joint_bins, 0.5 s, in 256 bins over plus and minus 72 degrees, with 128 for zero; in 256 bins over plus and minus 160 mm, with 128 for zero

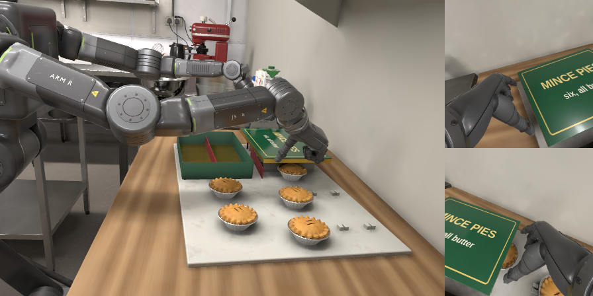R joints 68 13 -33 40 52 -59 14, 724 -152 78, -1 42 -91, 100 2 0, 72, tips 15 -12 123, 16 105 124, 6 44 74, -10 41 65, -22 39 59. L joints 74 24 -63 45 76 -49 23, 717 171 75, 0 -43 -90, -100 -2 0, 72, tips 15 12 123, 15 -105 124, 6 -44 75, -10 -40 67, -22 -39 60. Torso joints 316. Base. Camera 380 -929 375, 17 93 -33, 99 -15 7

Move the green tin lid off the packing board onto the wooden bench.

127 126 127 127 127 130 129 191 128 128 128 128 128 128 128 128 128 128 128 128 128 128 128 127 125 128 127 126 130 129 190 128 128 128 128 128 128 128 128 128 128 128 128 128 128 128 128 128 128 128
